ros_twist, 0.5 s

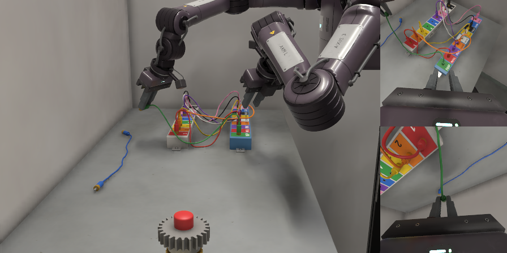R 647 -98 122, 45 -25 -86, 50 87 1, 13. L 324 -15 151, 30 -54 -79, -87 -49 0, 26. Base. Camera 380 1213 437, 9 -96 -28, -100 -9 -1

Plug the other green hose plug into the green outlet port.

right_twist: {linear: {x: -0.184, y: 0.001, z: 0.047}, angular: {x: 0.60, y: 0.70, z: -0.60}}
right_gripper: {position: 0.000}
left_twist: {linear: {x: 0.000, y: 0.001, z: 0.000}, angular: {x: 0.00, y: 0.00, z: 0.00}}
left_gripper: {position: 0.026}
cmd_vel: {linear: {x: 0.000, y: 0.000}, angular: {z: 0.000}}
